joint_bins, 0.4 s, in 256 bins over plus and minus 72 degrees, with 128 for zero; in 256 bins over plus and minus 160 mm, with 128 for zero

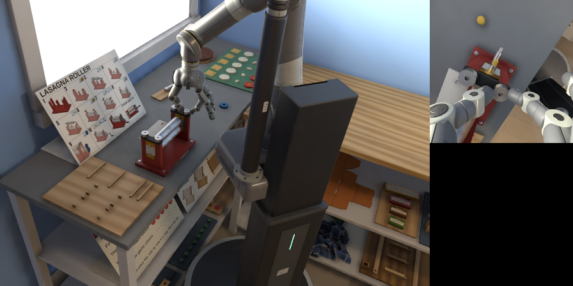R joints 5 2 38 132 -15 53 134, 366 199 1028, 1 2 -100, -42 -91 -2, 19, tips 0 -23 175, 30 95 176, 0 19 178, -30 96 176. Torso joints 778. Base. Camera -829 659 1870, 71 -35 -62, -39 -92 8

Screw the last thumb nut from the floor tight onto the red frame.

128 128 128 128 128 129 117 33 128 121 130 128 128 128 128 139 132 128 128 128 128 128 128 128
